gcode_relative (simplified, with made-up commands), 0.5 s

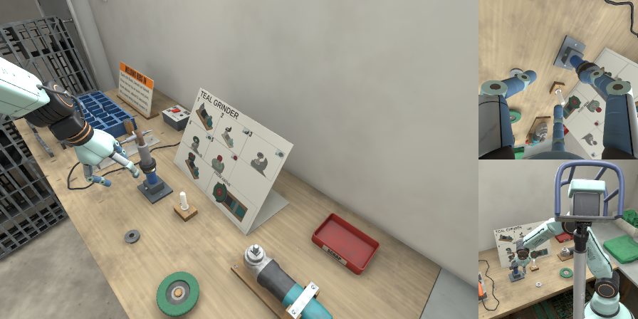R 412 324 165, 33 -3 -94, 94 -10 33, 78, tips 0 -47 146, 40 24 147, -41 24 147. Base. Camera 277 -270 664, 54 53 -66, 71 -70 1

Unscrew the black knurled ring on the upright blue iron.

G91 G1 X8.9 Y26.3 Z-15.8 A-0.4 B-4.1 C3.8 S77.9
